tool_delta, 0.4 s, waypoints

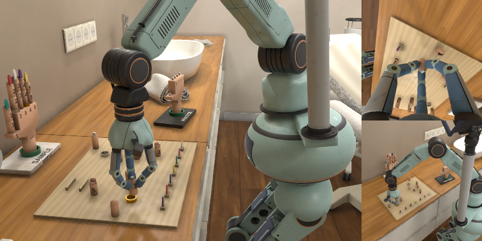R -108 408 690, 0 100 -1, -97 0 23, 12, tips 0 -12 146, 13 8 145, -13 7 146. Base. Camera 482, 0 36 93, 100 1 0

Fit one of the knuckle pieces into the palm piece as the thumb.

R358514442500499487506t500524485i471482477m531483476 B500500500
